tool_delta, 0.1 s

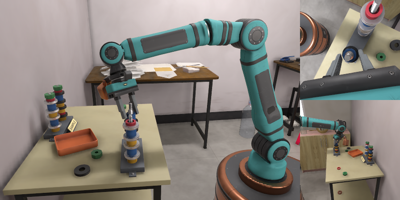R -76 343 769, 28 91 -29, -71 0 -71, 46. Camera 489, 0 35 94, 100 1 0

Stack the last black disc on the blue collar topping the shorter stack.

R492502486
